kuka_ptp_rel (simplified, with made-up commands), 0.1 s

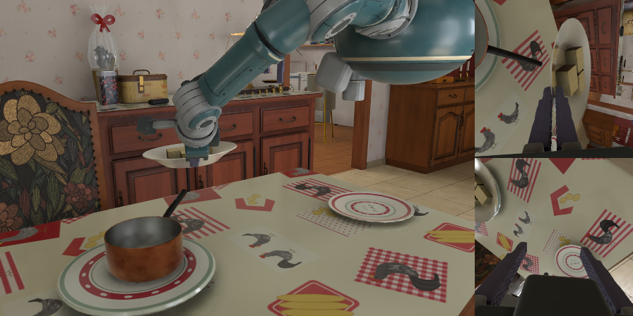R joints 84 36 -63 87 -76 102 -125, 351 -105 358, -14 36 -92, -4 -93 -36, 80. L joints 74 90 -112 88 -11 43 -20, 332 321 210, 51 -65 -56, 36 -43 83, 4. Torso joints 641. Camera -123 951 408, 48 -84 -25, -87 -49 -2

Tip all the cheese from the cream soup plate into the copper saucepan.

L: PTP_REL {A1 -0.11, A2 0.96, A3 1.24, A4 -4.23, A5 -1.86, A6 4.29, A7 1.14}
L: GRIP(0.5)
